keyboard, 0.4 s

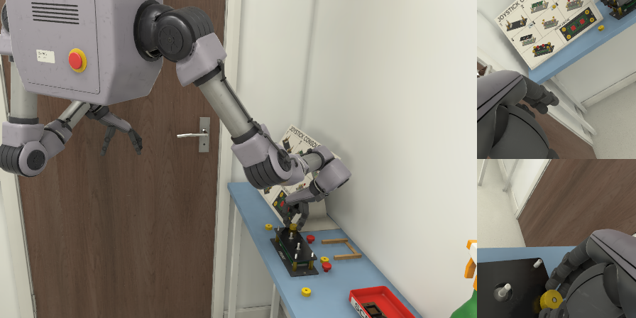R 213 618 1139, 0 100 0, -84 0 54, 20, tips 15 30 125, 22 64 126, 5 65 126, -11 40 66, -27 38 59. L -373 465 1306, 0 100 0, -94 0 -34, 96, tips 15 12 123, 26 -105 124, 5 -106 125, -16 -106 122, -40 -102 103. Base. Camera 1484, 2 34 94, 100 -6 0

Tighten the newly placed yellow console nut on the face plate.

R> e16 x18 thumb 2 20 -5 index 0 -5 -2 middle 0 -3 -3 ring 0 0 -3 little 0 0 -2
